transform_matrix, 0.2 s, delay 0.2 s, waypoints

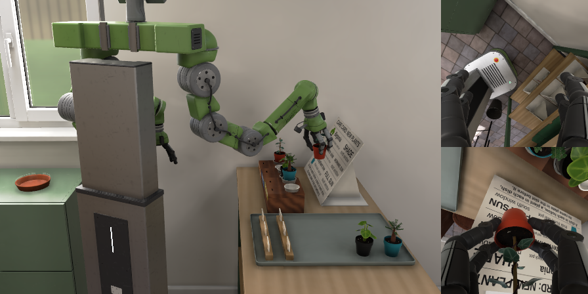R 518 -509 227, 27 -20 -94, 59 81 0, 36, tips 19 -26 146, 18 27 146, -18 27 146, -18 -27 146. L 340 149 117, 0 0 -100, 87 -49 0, 126, tips 18 74 147, 18 -74 147, -18 -74 147, -18 74 147. Base. Camera -1218 -906 797, 86 41 -31, 43 -90 -1
right matrix: -0.763 0.588 0.269 0.518 0.553 0.809 -0.199 -0.509 -0.334 -0.003 -0.942 0.227; gripper: 0.036; thumb: 0.019 -0.026 0.146; index: 0.018 0.027 0.146; middle: -0.018 0.027 0.146; ring: -0.018 -0.027 0.146
left matrix: 0.489 0.872 0.001 0.340 0.872 -0.489 0.000 0.149 0.000 0.001 -1.000 0.117; gripper: 0.126; thumb: 0.018 0.074 0.147; index: 0.018 -0.074 0.147; middle: -0.018 -0.074 0.147; ring: -0.018 0.074 0.147
base: 0.000 0.000 0.000

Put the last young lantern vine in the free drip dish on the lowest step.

right matrix: -0.914 0.258 0.313 0.619 0.244 0.966 -0.085 -0.394 -0.324 -0.002 -0.946 0.207; gripper: 0.022; thumb: 0.019 -0.014 0.143; index: 0.018 0.010 0.141; middle: -0.018 0.011 0.141; ring: -0.018 -0.011 0.141
left matrix: 0.489 0.872 0.001 0.340 0.872 -0.489 -0.002 0.150 -0.001 0.001 -1.000 0.117
